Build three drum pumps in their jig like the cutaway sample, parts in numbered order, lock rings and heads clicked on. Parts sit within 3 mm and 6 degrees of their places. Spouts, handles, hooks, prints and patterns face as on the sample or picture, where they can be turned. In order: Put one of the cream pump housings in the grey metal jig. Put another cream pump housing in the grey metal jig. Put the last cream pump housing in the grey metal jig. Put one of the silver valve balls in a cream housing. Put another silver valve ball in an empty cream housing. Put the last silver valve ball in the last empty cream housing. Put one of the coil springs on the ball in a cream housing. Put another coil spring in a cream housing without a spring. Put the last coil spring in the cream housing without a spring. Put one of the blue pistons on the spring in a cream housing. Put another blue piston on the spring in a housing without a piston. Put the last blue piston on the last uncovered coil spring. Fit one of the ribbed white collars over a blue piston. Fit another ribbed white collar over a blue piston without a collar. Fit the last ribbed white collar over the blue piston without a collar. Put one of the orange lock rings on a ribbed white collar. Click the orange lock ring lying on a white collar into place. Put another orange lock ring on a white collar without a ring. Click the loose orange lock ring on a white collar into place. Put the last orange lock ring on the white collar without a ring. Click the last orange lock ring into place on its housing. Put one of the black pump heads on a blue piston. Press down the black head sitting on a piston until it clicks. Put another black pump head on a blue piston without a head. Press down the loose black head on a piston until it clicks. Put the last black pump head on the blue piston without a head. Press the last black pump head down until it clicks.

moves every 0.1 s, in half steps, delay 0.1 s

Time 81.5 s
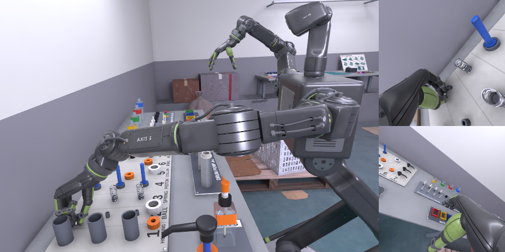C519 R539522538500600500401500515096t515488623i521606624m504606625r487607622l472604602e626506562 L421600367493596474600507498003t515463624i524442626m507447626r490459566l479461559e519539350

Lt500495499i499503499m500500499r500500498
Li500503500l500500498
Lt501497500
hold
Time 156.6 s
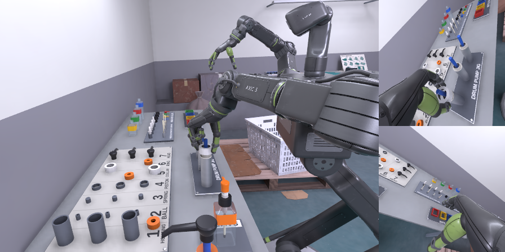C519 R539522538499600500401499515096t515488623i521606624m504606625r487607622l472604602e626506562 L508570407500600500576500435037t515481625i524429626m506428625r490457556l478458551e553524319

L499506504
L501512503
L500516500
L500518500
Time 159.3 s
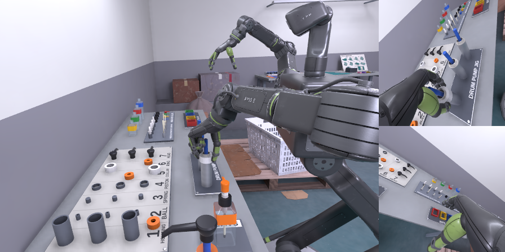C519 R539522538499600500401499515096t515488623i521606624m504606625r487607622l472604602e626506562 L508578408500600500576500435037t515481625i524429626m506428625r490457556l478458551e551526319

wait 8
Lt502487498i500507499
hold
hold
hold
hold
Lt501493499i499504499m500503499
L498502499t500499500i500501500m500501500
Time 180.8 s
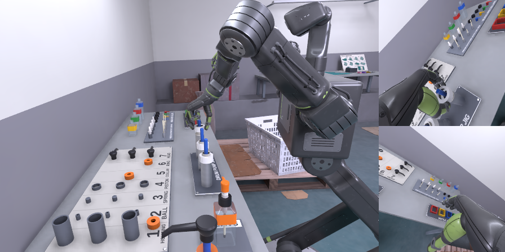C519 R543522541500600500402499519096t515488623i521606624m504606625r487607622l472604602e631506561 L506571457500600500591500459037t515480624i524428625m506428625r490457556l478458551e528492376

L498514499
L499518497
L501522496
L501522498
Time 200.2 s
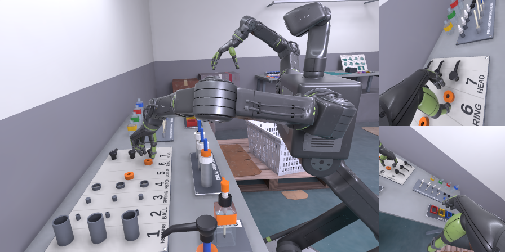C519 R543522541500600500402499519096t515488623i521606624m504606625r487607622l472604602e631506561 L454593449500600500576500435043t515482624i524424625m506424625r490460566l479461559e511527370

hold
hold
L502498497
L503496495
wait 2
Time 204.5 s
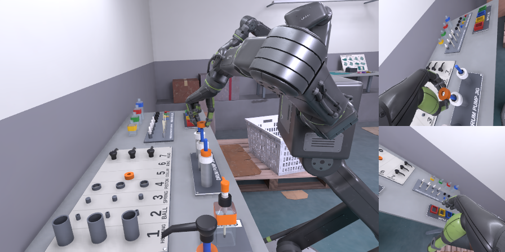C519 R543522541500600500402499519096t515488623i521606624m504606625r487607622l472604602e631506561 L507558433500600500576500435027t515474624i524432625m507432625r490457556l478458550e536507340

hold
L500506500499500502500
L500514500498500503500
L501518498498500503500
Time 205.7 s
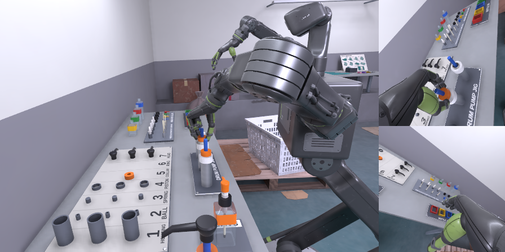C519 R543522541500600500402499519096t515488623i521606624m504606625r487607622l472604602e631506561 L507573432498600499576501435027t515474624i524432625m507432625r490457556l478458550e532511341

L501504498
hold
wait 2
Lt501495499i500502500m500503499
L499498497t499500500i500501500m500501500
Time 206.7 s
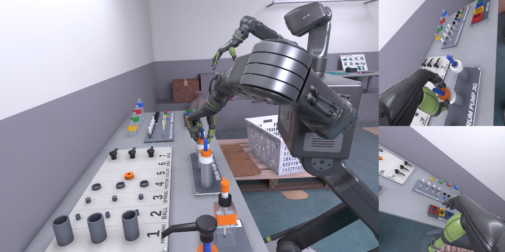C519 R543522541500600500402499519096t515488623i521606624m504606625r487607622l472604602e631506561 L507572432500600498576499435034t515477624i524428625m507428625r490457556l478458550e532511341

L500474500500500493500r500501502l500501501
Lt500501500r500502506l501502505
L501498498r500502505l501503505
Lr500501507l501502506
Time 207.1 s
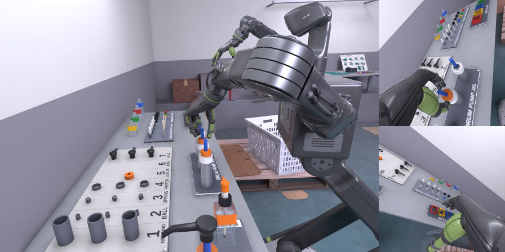C519 R543522541500600500402499519096t515488623i521606624m504606625r487607622l472604602e631506561 L507569432503600498576497435036t515478624i524428625m507427625r490459560l479460554e533510341

Lt500494500i500506500m500506500r500501506l500501505
Lt500489500i500512500m500512500
Lt500489500i500512500m500512500
Lt500495499i499503499m499503499
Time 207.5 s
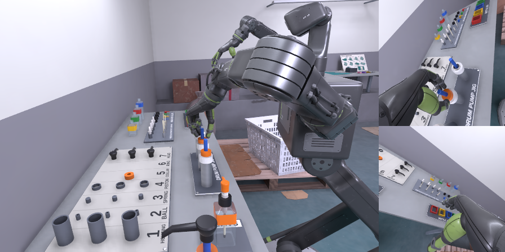C519 R543522541500600500402499519096t515488623i521606624m504606625r487607622l472604602e631506561 L507568432503600498576497435018t515470624i524437626m507437626r490460566l478461559e533510341

Lt502480494i498509497m499509496r500500498l501499498
Lt500498499i500503499m500503499r500500499l501500500
Lt502484494i499510497m500511496r500500498l500500499
Lt503475488i498516494m499514494r500500497l500500498
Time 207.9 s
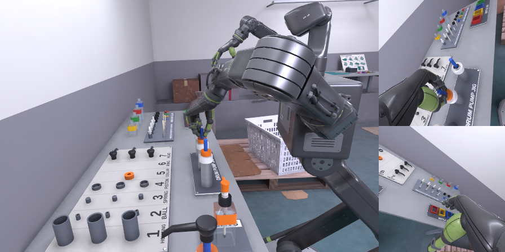C519 R543522541500600500402499519096t515488623i521606624m504606625r487607622l472604602e631506561 L507568432503600498576497435005t516462622i523442624m506442624r490460565l479461559e533510341

Lt503473486l501500497
L499508497t503477489i497513495m499512495r500500497l501499497
L499516497498500499500t502483492i497512496m500506497r500500497l501499498
L499524497t501488495i498509497m501502499l500500498
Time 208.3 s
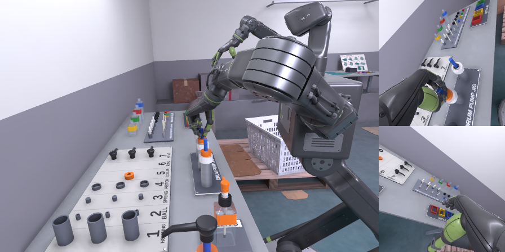C519 R544522540499600500402499519096t515488623i521606624m504606625r487607622l472604602e631506561 L508569432502600498576497435000t516459621i524442624m505449621r490460561l479460555e533510341

L498532496t501492498i499508498m501500501r500500497l500500498
L497538493498500496500t500496499i499505499m501498502l500500498
L497542493496500495500t500499500i499503500m500495503r500499497l500499498e491506506
L500542493t499500500i499500500m501493504
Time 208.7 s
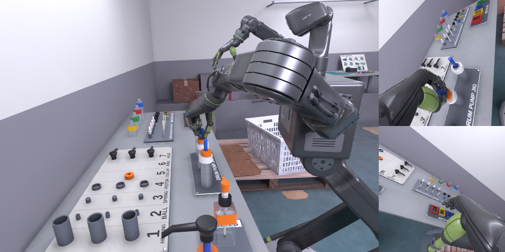C519 R544521541499600500402499519096t515488623i521606624m504606625r487607622l472604602e631506561 L507570433501600499576498435000t516463622i524445623m505452619r490460558l479460553e532511341

L501540491t500501501i499499501m501492505l500499499
L501530491t500501501i499498501m501491505r499498501l500499501
L502518494496498495500t500499500i499499501m501492505l500500501
L501506496497498498500t500498500i499500501m501493504r500499500
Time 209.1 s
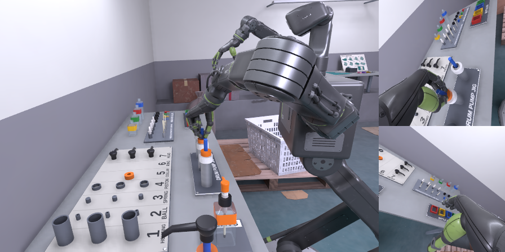C519 R544522541499600500402499519096t515488623i521606624m504606625r487607622l472604602e631506561 L507570432503600499576497435001t516463623i524444624m506451620r490458558l478459553e533510341

L501496498498500499500t500499500
L501496498t499500500i499501500
L501498498t499502500i499501499m500493503r500500501
Lt499503500i499501499r500501502l501500501
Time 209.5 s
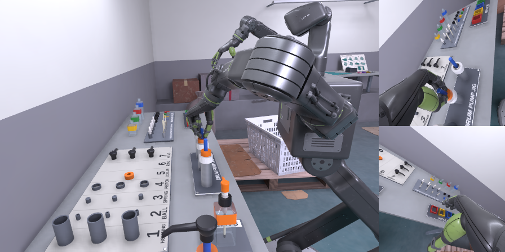C519 R543522541500600500402499519096t515488623i521606624m504606625r487607622l472604602e631506561 L507569432503600498576496435004t515463623i524441625m506449622r490458558l478459553e533510341

Lt500503501i500499500m500491504r500502508l501502507
Lm501490504
Lt500501501m501489504l500501505
L498508499
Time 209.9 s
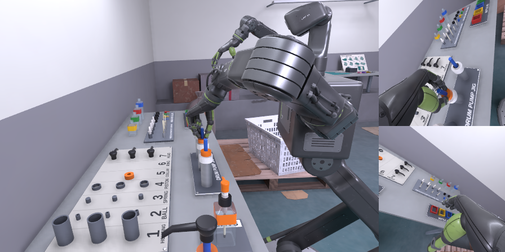C519 R543522541500600500402499519096t515488623i521606624m504606625r487607622l472604602e631506561 L507569432503600498576496435012t515466624i524440625m506439626r490460565l479461559e533510341

L498512499m500501500
L501498498
hold
Lm500501500
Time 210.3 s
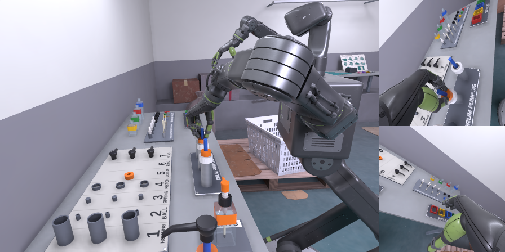C519 R543522541500600500402499519096t515488623i521606624m504606625r487607622l472604602e631506561 L507569432503600498576496435012t515466624i524440625m506439626r490460566l479461560e533510341

hold
hold
L499508497
L499516497
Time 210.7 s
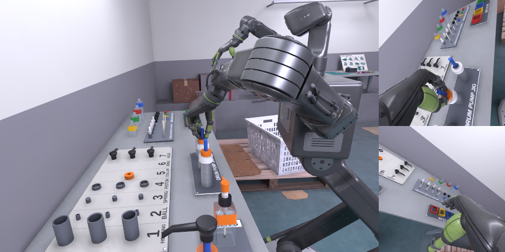C519 R543522541499600500402499519096t515488623i521606624m504606625r487607622l472604602e631506561 L507570433503600498576497435011t515466624i524441625m506441625r490460566l479461560e532510341

L502524494
L501532491
L501538491496500495500i500498501m500498501
L499544490i500497501m500498501
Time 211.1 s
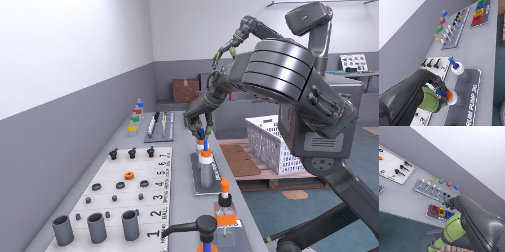C519 R544522541499600500402499519096t515488623i521606624m504606625r487607622l472604602e631506561 L507570433501600499576499435011t515468624i523442624m506442624r490460566l479461560e532511341

L501544488t501493498i500499501m500500501r500500499l500500499
L502542487t502487497i500501501m500502500r500500497l501500497
L502532489494500494500t502482495i499503500m500504499
L504518491t502481494r500500497
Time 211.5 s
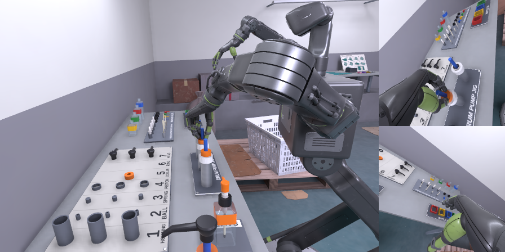C519 R544522541499600500402499519096t515488623i521606624m504606625r487607622l472604602e631506561 L507570433501600500576499435010t515468625i523443624m506445623r490460563l479461557e532511341

L503506492495500497500t502484495m500502499r500500497l501500497
L502496497498500499500t501491497i500501500m500498500
L501494498t500502500i501497501m500495502r500500497
Lr499499499l500499499
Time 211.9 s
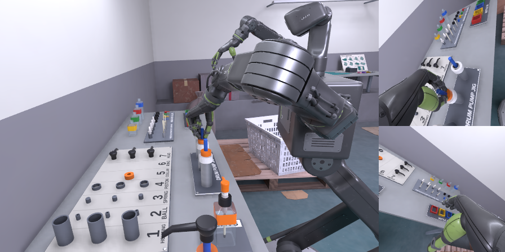C519 R543522540500600500402499519096t515488623i521606624m504606625r487607622l472604602e631506561 L507570432503600499576497435006t515463623i523441625m506443624r491460560l480461555e532511341

Lt500503501m500498501r499499501l499499501
Lt501497500i500501500m500501500
Lt500507500i500494500m500493500r500500504l500500504
L498498499t500517500i500485500m500483500r500500504l500500503
L498492499r500499503l500500502e503492502
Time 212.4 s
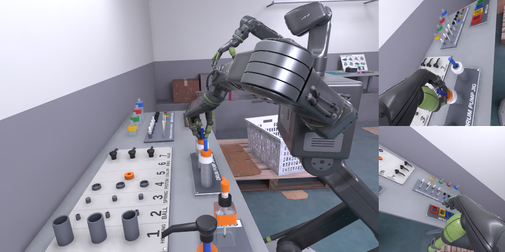C519 R543522541500600500402499519096t515488623i521606624m504606625r487607622l472604602e631506561 L507570432503600498576497435015t515467624i524437625m506438625r490460563l478460557e532511341

L501470498i500490500r500500502l500500502e512482501
L501444498
L494422498
L483414496r500500501l501501501
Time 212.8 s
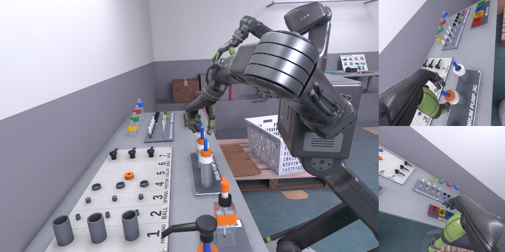C519 R543522541500600500402499519096t515488623i521606624m504606625r487607622l472604602e631506561 L507561432502600498576497435043t515482624i524424625m506424625r490459565l478460559e535507341

L462434492
L440462489
L418498486e486510507
L406524485502500501500e480518508
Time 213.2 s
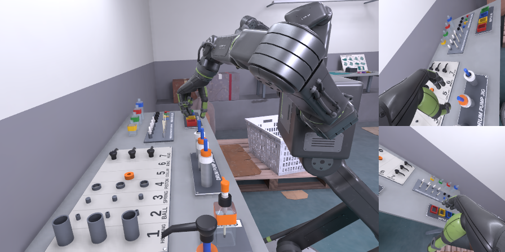C519 R543522541499600500402499519096t515488623i521606624m504606625r487607622l472604602e631506561 L497549431502600498576497435043t515482624i524424625m506424625r490460566l479461560e534506342

L407542484
L412550484501500503500
L416556485
L418560486
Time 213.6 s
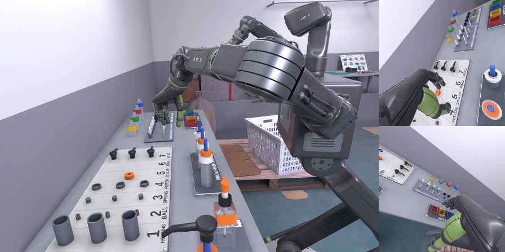C519 R543522541500600500402499519096t515488623i521606624m504606625r487607622l472604602e631506561 L477559428502600499576498435043t515482624i524424625m506424625r490460566l479461560e528513345

L421562485e472532517
L424564488502498504500e472532520
L426566489e473534523
L427570487
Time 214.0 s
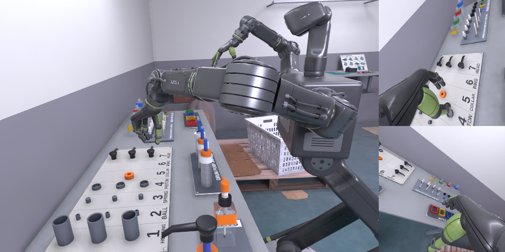C519 R543522541500600500402499519096t515488623i521606624m504606625r487607622l472604602e631506561 L459573426501600499576499435043t515482624i524424625m506424625r490460566l479461560e521521349

L431570488
L436568488
L451560491
L470546494501500503500
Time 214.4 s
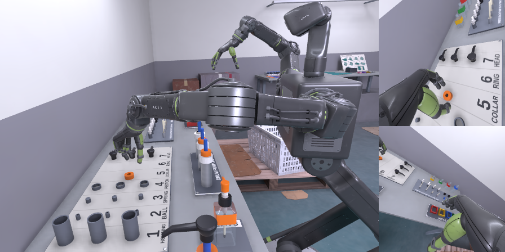C519 R543522541500600500402499519096t515488623i521606624m504606625r487607622l472604602e631506561 L444588423501600500576499436043t515482624i524424625m506424625r490460566l479461560e515531356

L488520497
L498502499
L501498498
hold
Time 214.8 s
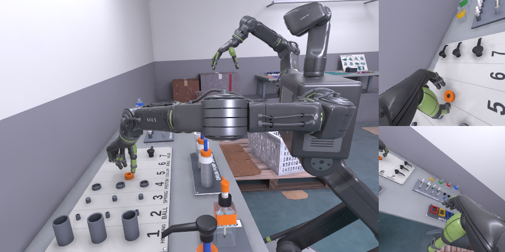C519 R543522541500600500402499519096t515488623i521606624m504606625r487607622l472604602e631506561 L441593423500600500576500435043t515482624i524424625m506424625r490460566l479461560e515533357

L501502498
L503516499
L503532499e498508503
L504530498
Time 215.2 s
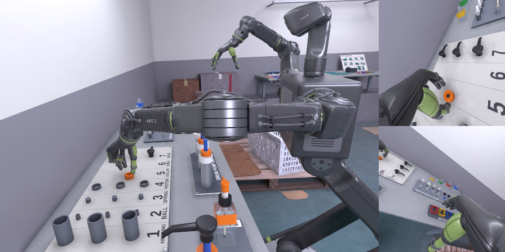C519 R543522541500600500402500519096t515488623i521606624m504606625r487607622l472604602e631506561 L441596423500600500576500436043t515482624i524424625m506424625r490460566l479461560e514534357

L503520499
hold
hold
L502498497
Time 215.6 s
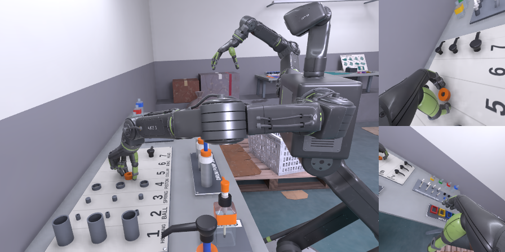C519 R543522541500600500402500519096t515488623i521606624m504606625r487607622l472604602e631506561 L441600423500600500576500436043t515482624i524424625m506424625r490460566l479461560e514535357

hold
L501498498t500495500i500504500m500504500
hold
Li500504500m500504500
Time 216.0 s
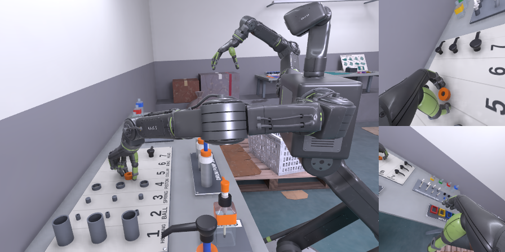C519 R543522541500600500402500519096t515488623i521606624m504606625r487607622l472604602e631506561 L441600423500600500576500436040t515480624i524426625m506426625r490460566l479461560e514536357

Lt500497500i500504500m500504500
Lt500497500i500504500m500504500
Lt500497500i500504500m500504500
Lt500497500i500504500m500504500
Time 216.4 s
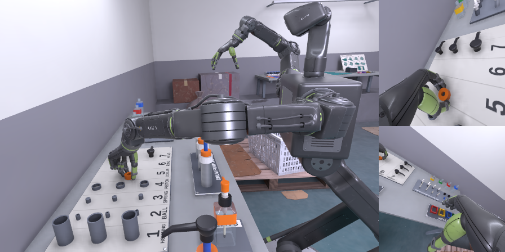C519 R543522541500600500402500519096t515488623i521606624m504606625r487607622l472604602e631506561 L441600423500600500576500436030t515476624i524432625m506432625r490460566l479461560e514536357

Lt500501500i500504500m500504500
Lt500499500i499500500m501500500
L502498497t501494499i499501499m500501499r500500499l500500499
Lt501488498i499502499m500502499r500500497l501500497
Lt501488497i500505499m500504498
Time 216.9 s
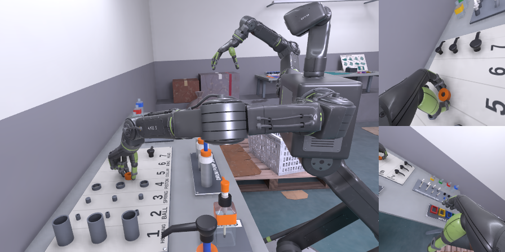C519 R543522541500600500402500519096t515488623i521606624m504606625r487607622l472604602e631506561 L441600423500600500576500436028t515475624i523432625m506432625r490460565l479461559e514536357

L503494499m500505499r500500497
L508478503i499507499m500506498r500500497l501500497
L519458508
L538442518r500500497
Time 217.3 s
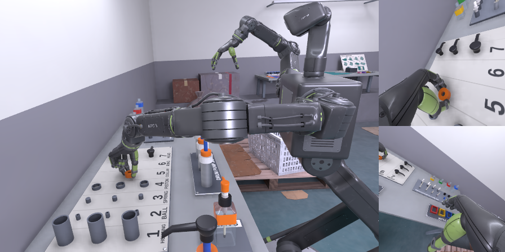C519 R543522541500600500402500519096t515488623i521606624m504606625r487607622l472604602e631506561 L443596424500600500576500436027t515474624i524433625m506433625r490460561l479461555e515533356

L558436529i499505498r500500497l500500498e516452487
L569438537e518450488
L574442537r500499497l500500498e517452492
L574446537
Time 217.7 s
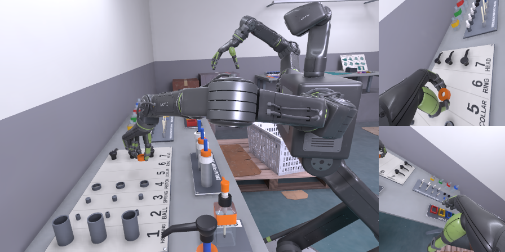C519 R543522541500600500402500519096t515488623i521606624m504606625r487607622l472604602e631506561 L457583431499600500576501435027t515475624i523433625m506433625r490460559l479461553e519523353

L575448539501500498500
L576448541i500505499r499499499l500499499
L578450542
L579452541e513456513
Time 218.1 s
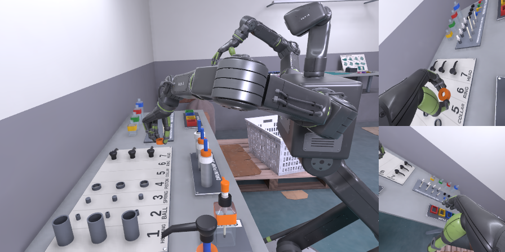C519 R543522541500600500402500519096t515488623i521606624m504606625r487607622l472604602e631506561 L474572440500600500576500436027t515475624i524433625m506433625r490459557l479460552e522515354

L580454542r500499499l500499499e515454517
L582456543e512458522
L580458542e512460525
L579460541
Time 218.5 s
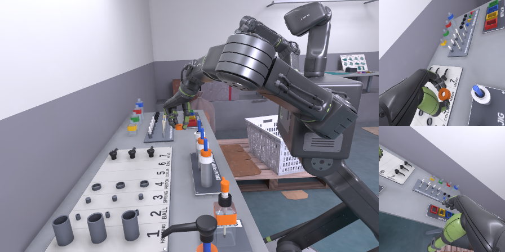C519 R543522541500600500402500519096t515488623i521606624m504606625r487607622l472604602e631506561 L491562450500600500576500435027t515475624i524433625m506433625r490458556l478459551e525505358

L577468540500500500500
L563480532
L543494522
L522500510
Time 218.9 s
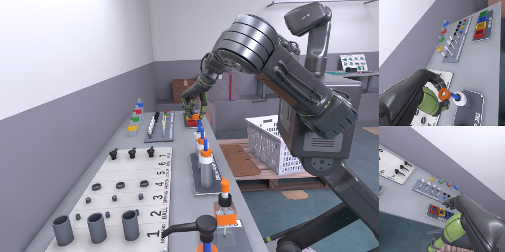C519 R543522541500600500402499519096t515488623i521606624m504606625r487607622l472604602e631506561 L505558457499600500576500436027t515475624i524433625m506433625r490458556l478459551e526499364

hold
hold
hold
L500506500
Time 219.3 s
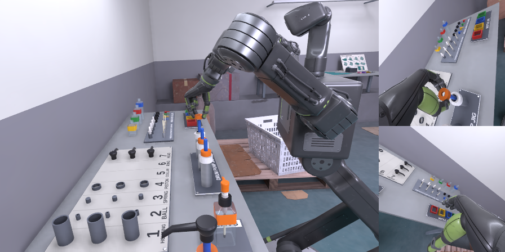C519 R543522541500600500402499519096t515488623i521606624m504606625r487607622l472604602e631506561 L506558457500600500576500436027t515475624i524433625m506433625r490458556l478459551e526499365

L500514500
L500516500
L499516497
L499520497e498502503
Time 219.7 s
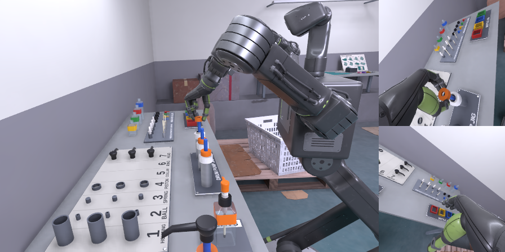C519 R543522541500600500402499519096t515488623i521606624m504606625r487607622l472604602e631506561 L506562458500600500576500435027t515475624i524433625m506433625r490458556l478459551e525500365

L501524498e497502505
L501532498e491508506
L502540497
L501536496
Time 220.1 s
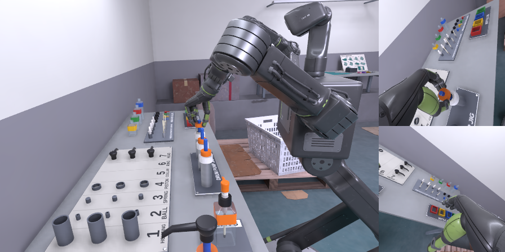C519 R543522541500600500402499519096t515488623i521606624m504606625r487607622l472604602e631506561 L506569458500600500576500435027t515475624i524433625m506433625r490458556l478459551e523502367

L499528497
L501516498
hold
hold
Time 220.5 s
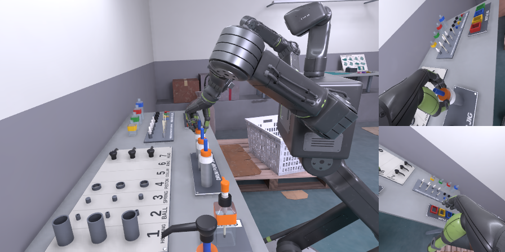C519 R543522541500600500402499519096t515488623i521606624m504606625r487607622l472604602e631506561 L506573458500600500576500435027t515475624i524433625m506433625r490458556l478459551e522503367

Lt500492499i499504500m500504499r500499500l500499500
L499496497t500497500i500501500m500501500
Lt500501500i500499500m500499500r500501500l500501500
L499496497t500503500i500497500m500497500r500501500l500501500
L502482497498500496500
L502468497496500495500i500498500m500498500
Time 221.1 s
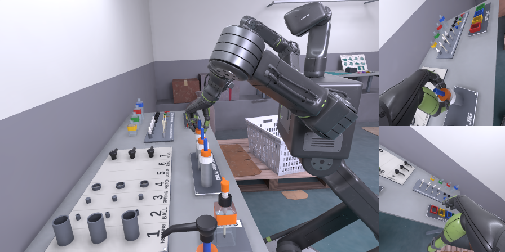C519 R543522541500600500402499519096t515488623i521606624m504606625r487607622l472604602e631506561 L506573458500600500576500435031t515477624i524431625m506431625r490458556l478459551e523503367

L502474497i500498500m500498500r500500501l501500501
Li500498500m500498500r500502503
Lt500501500m500498500r500501506l501501505
L499498497i500499500r500501504
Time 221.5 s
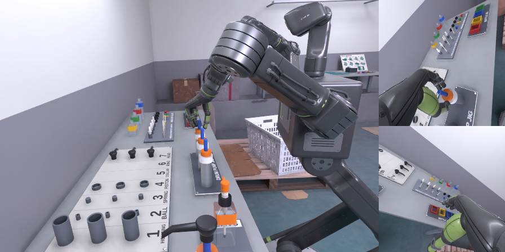C519 R543522541500600500402499519096t515488623i521606624m504606625r487607622l472604602e631506561 L506569457502600498576497435035t515478624i524428625m506428625r490460558l478460552e523502367

Lt500494500i500506500m500506500r500500507l501501507
Lt500488500i500512500m500512500
hold
Lt501489497i499506498m500505498r500499500l500499500
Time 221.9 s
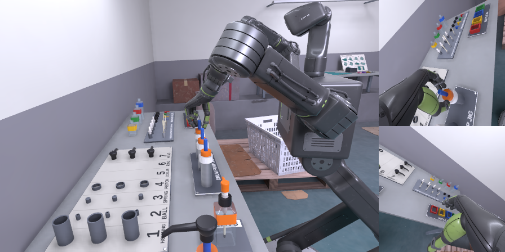C519 R543522541500600500402499519096t515488623i521606624m504606625r487607622l472604602e631506561 L506568457502600498576497435021t515471624i524436626m506436625r490460566l479461559e523502367

Lt500498500i499502500m500503500r500500501l499500500
Lt501490497i499507498m500506498r500500499l500500499
Lt503476490i498514495m499514494r500500497l500500498
Lt500498500i500502500m500502500r499500500l501500500
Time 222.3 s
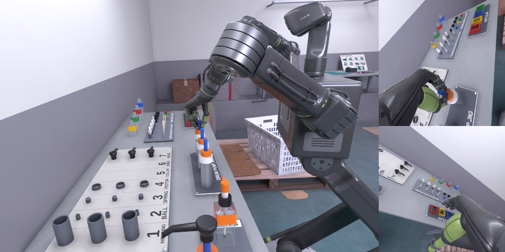C519 R543522541500600500402499519096t515488623i521606624m504606625r487607622l472604602e631506561 L506568457502600498576497435006t515463623i523442625m506442624r490460566l478461559e523502367

Lt501494498i499504499m500502500r500500498l500500498
Lt501492497i499505498m500501500r500500497l501500498
L501500498t501492498i499506499m500503500r500500497
L499508497498500499500t500498500i499503499m500501500r500500497l501499498
